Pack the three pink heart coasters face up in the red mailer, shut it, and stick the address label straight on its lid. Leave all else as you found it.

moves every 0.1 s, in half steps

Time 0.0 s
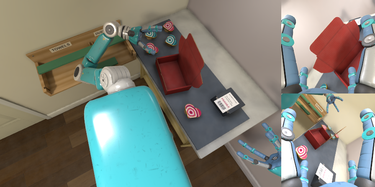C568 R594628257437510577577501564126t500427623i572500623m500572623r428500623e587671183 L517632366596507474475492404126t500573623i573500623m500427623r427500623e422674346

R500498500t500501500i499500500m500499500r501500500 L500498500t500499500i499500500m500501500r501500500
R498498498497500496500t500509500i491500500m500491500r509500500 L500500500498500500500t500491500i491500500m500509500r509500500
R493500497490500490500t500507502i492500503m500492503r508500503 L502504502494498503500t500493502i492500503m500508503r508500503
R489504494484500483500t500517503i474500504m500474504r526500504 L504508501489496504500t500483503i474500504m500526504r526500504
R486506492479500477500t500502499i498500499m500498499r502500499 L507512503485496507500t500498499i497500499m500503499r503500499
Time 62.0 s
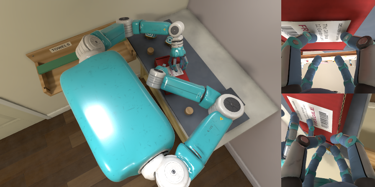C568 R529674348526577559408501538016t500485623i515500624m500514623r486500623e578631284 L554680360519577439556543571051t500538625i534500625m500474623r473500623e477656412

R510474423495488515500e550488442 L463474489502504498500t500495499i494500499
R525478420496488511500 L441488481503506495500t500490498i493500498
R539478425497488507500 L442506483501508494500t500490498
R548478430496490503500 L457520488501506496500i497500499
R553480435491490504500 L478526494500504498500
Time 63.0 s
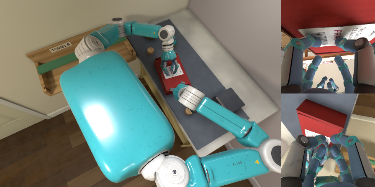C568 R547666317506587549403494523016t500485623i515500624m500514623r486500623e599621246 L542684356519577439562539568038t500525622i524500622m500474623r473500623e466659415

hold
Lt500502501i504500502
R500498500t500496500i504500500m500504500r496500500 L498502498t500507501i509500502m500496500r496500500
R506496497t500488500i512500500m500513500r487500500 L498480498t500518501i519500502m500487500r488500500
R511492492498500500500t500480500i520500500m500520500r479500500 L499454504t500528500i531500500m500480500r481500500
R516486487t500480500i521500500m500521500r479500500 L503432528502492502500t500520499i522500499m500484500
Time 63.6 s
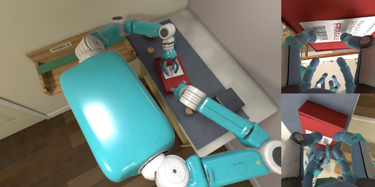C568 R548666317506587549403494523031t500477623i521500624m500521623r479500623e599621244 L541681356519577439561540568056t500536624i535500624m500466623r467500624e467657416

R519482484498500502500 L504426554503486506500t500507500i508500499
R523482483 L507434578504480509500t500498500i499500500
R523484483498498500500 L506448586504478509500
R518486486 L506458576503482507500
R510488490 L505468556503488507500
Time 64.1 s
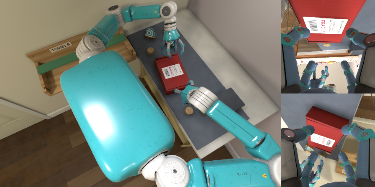C568 R554662313505588547403493522065t500461623i539500624m500539623r461500623e600618235 L543665374523580444547541578080t500548623i548500623m500454623r454500623e465644421

R505492493 L502482530501492504500i499500500
L500494508
hold
R500498500
hold
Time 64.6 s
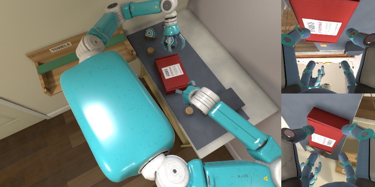C568 R555661312505588547403494522066t500460623i539500624m500539623r461500623e600617233 L544662380523581446543542580080t500547623i547500623m500454623r454500623e465642421

hold
hold
R498498498
hold
hold
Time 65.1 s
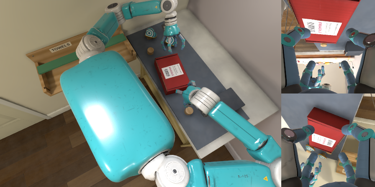C568 R555661312505588547403494522066t500460623i539500624m500539623r461500623e600617233 L544662380523581446543541580080t500547623i547500623m500454623r454500623e465642421

hold
hold
hold
hold
hold
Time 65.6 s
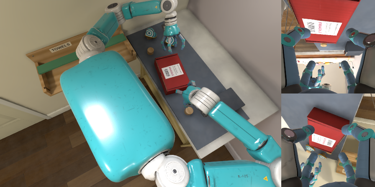C568 R555661312505588547403494522066t500460623i539500624m500539623r461500623e600617233 L544662380523581446543541580080t500547623i547500623m500454623r454500623e465642421

done
